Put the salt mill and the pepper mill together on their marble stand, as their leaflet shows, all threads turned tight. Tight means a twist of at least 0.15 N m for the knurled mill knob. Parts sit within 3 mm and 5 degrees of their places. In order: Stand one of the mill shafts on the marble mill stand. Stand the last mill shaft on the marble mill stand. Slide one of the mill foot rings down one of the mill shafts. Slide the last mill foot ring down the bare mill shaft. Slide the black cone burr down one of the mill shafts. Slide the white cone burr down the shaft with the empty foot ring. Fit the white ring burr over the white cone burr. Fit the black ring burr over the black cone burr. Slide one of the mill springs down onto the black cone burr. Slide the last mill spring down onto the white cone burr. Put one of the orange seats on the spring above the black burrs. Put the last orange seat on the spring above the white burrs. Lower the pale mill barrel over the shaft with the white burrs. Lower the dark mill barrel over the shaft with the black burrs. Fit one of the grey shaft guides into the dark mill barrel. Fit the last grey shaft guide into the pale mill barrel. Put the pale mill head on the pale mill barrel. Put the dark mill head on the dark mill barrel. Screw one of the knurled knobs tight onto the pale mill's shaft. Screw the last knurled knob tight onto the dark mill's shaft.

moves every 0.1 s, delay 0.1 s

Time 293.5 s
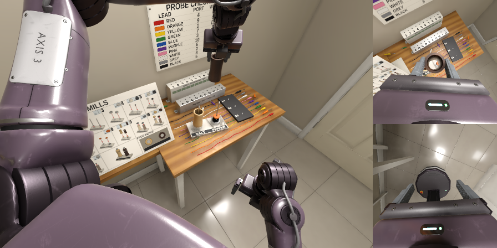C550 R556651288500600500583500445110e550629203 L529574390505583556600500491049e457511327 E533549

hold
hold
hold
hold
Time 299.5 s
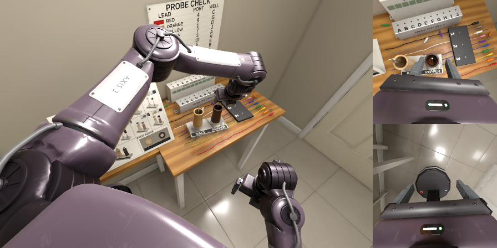C550 R555651288500600500583500445110e549629204 L543623396491583555599500516054e484541333 E533549

L498466532498500500500
L492466527498500499500
L483466514499500499500
L474468499499500500500
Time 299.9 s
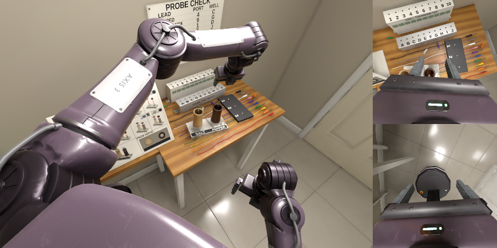C550 R555651288500600500583500445110e549629203 L539609408492585552599500516054e483537332 E533549

L467470484499499500500
L464473475e457477505
L466477472499500500500e460476500
L471482472e467478496
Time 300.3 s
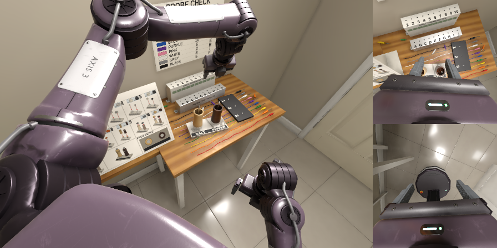C550 R555651288500600500583500445110e549629203 L525597399492586551599500516054e465526334 E533549

L478487477499499500500e477482494
L485491484499499500500e487486494
L491495490e494491496
L495497494
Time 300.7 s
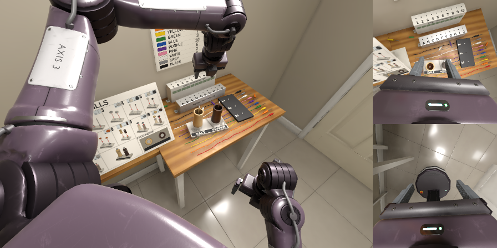C550 R556652288500600500583500445110e549629204 L518593392492586550599500516054e456519331 E533549

L498498496
hold
hold
hold
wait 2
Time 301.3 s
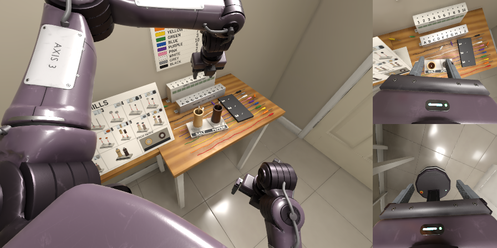C550 R555652288500600500583500445110e549629203 L517593392492586550599500517054e455519331 E533549

L501500498
hold
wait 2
B499501502
B498505510
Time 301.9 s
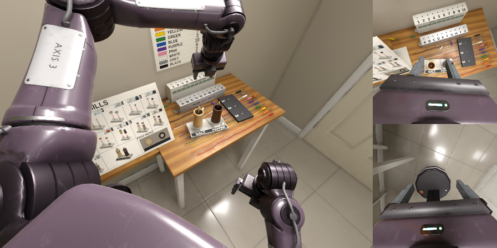C550 R555652288500600500583500445110e549629204 L517593392492586550599500517054e455519331 E533549

B495512521
B492518533
B489523543
B487527552
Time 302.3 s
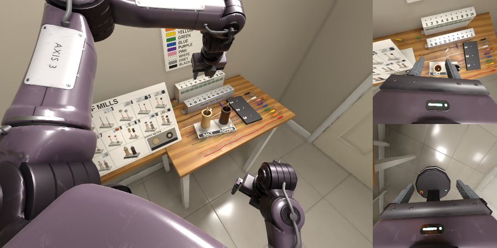C550 R555652288500600500583500445110e547629205 L517593392491586550599500517054e450519331 E533549

B485531559
B483535566
B482537571
B481539574
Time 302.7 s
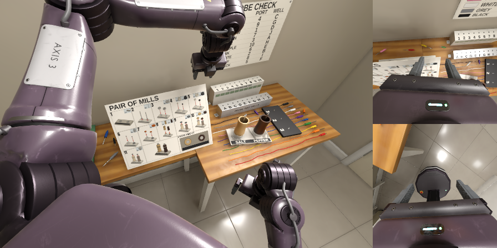C550 R555652288500600500583500445110e547629205 L517593391491586550599500517054e449519330 E533549

B479540577
B479540577
B480539576
B481538573
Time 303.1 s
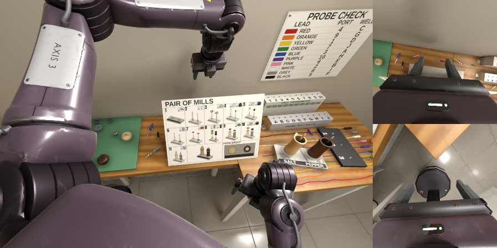C550 R555652288500600500583500445110e548629205 L517593391492586550599500517054e450519330 E533549

B482536568
B484533562
B487528554
B489524546
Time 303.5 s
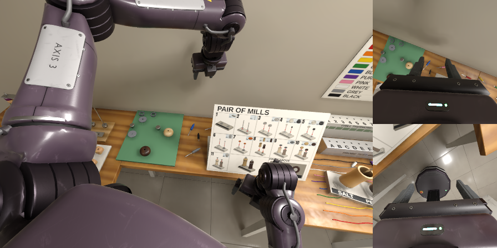C550 R556652288500600500583500445110e549629204 L518593391492586550599500517054e453519330 E533549

B491519536
B494514526
B497507515
hold
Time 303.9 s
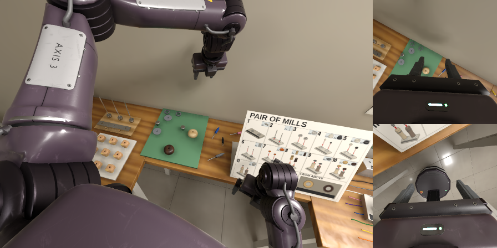C550 R556652288500600500583500445110e550629203 L518593391492586550599500516054e457519331 E533549

hold
hold
hold
hold
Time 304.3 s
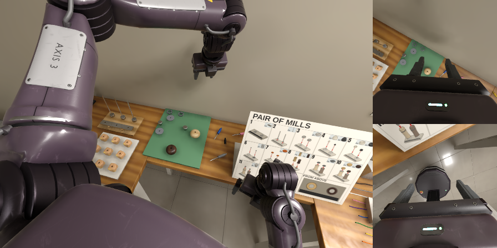C550 R555652288500600500583500445110e549629204 L517593392491586550599500517054e455519331 E533549

hold
hold
hold
hold
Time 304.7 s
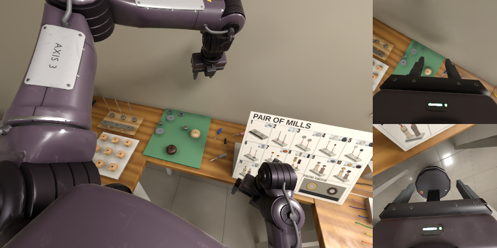C550 R556652288500600500583500445110e550629203 L517593392492586550599500517054e456519331 E533549

hold
L496505500
L491512501
L484523503499500500500
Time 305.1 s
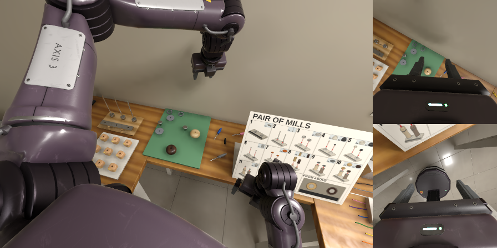C550 R555652288500600500583500445110e549629204 L516595392492586550599500517054e454520332 E533549

L478532505
L475539507499499500500
L473541508
L473542507499500499500
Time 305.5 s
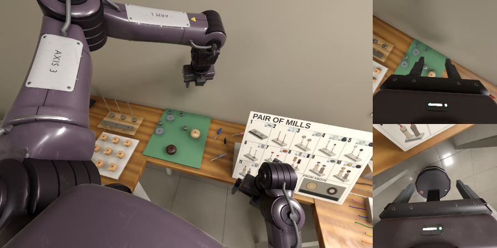C550 R556652288500600500583500445110e549629203 L507610395491587549598500518054e447528335 E533549

L473542506499500499500e482528506
L472542507499499500500e481533505
L472542508499499500500e483531503
L473541508e484530501
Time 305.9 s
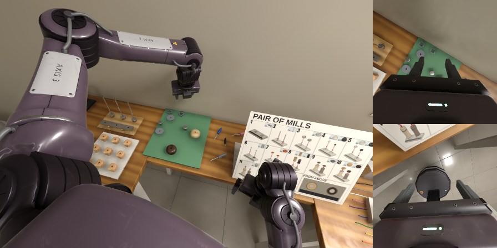C550 R556652288500600500583500445110e549629203 L494629399491588547598500519054e438541336 E533549

L473541507499500500500e488525500
L475538506
L479532505499500499500
L484524503
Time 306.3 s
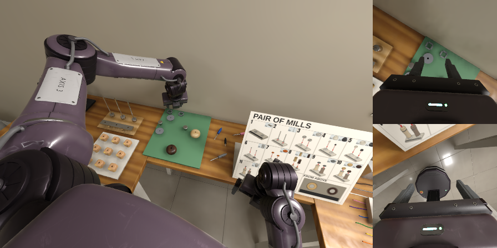C550 R556651288500600500583500445110e550629203 L483647403491589545598500519054e434549336 E533549

L488517502500499500500e497514499
L493510501e498513500
L496505500500500500500e500506501
L499501499
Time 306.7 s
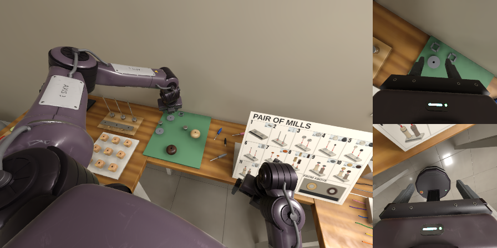C550 R556652288500600500583500445110e550629203 L478655404491589544598500520054e432554336 E533549

hold
hold
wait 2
L501503499
L501510499
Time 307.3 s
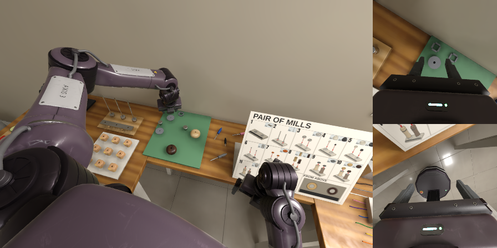C550 R556651288500600500583500445110e550629203 L478655405491589545598500519054e432554336 E533549

L501517498
L500520498
L500517499
L500513499500500500482
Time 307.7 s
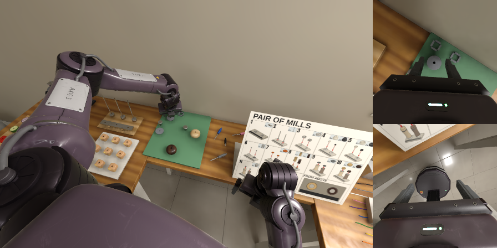C550 R556651288500600500583500445110e550629203 L478663404491589544598500520054e435558336 E533549

L501508498
L501504498
hold
hold
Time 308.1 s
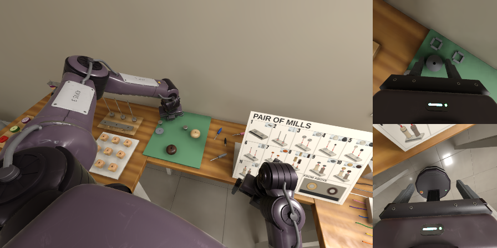C550 R556651288500600500583500445110e550629203 L478667404491589544598500519053e436559337 E533549

hold
hold
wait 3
L500491499
L501483498
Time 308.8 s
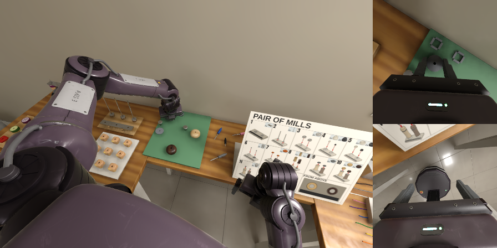C550 R556651288500600500583500445110e550629203 L478666404491589544598500519040e436559337 E533549

L505474496
L510466494
L519462490500500500500e504483502
L529461487
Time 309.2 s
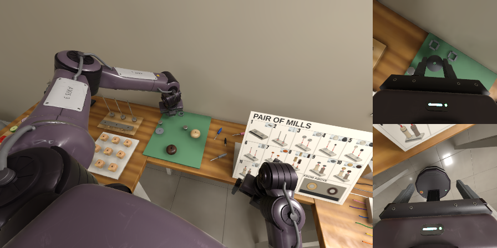C550 R556651288500600500583500445110e550629203 L481654403491589545598500519040e434553336 E533549

L533460485
L533460485
L533460485500501500500
L533460485
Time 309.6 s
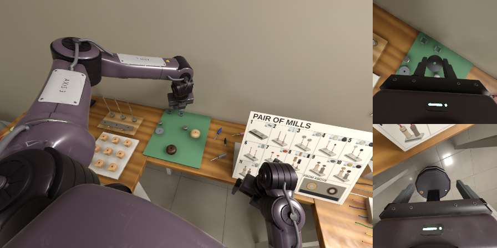C550 R556652288500600500583500445110e549629203 L495637397492589545598500519040e439546337 E533549

L532460485
L533460485e529477501
L534460485e532467497
L533460485500501500500e533462493
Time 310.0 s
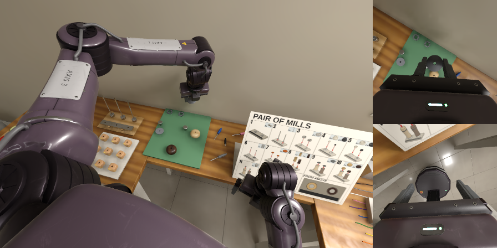C550 R556652288500600500583500445110e550629203 L510620391492589545598499518040e450536337 E533549

L532460484e532465490
L532460485e533467487
L530463486e533468484
L527467488e530472483
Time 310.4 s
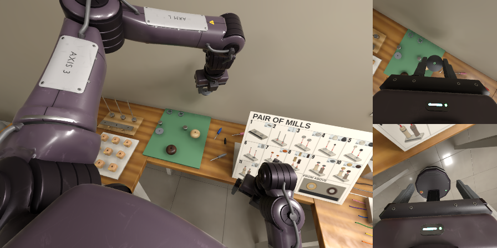C550 R555652288500600500583500445110e549629203 L524602385493589545598499517040e463520331 E533549

L520475490e523480485
L514482492e516489490
L508489496
L504493498500501500500
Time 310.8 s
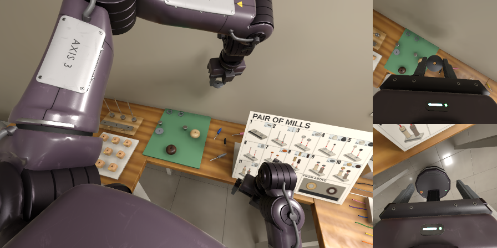C550 R555652288500600500583500445110e549629204 L532592381493589545598500517040e470514327 E533549

L501497498
hold
hold
hold
